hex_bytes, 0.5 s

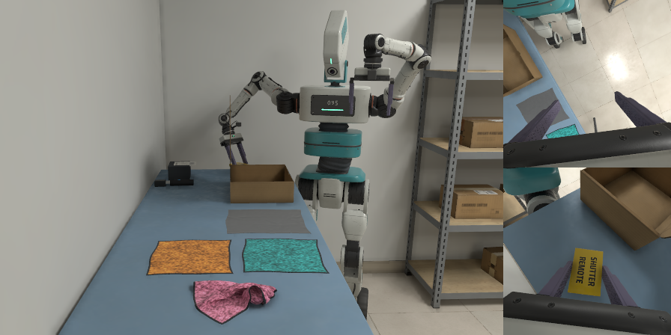R -60 549 2333, 35 87 -36, -72 0 -70, 68. L 457 196 1720, 0 100 0, 96 0 -27, 128. Base. Camera 611, 0 24 97, 100 0 0

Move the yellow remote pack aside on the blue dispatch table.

79A78E9E58407FC78D7F1800800800800800800000800800800
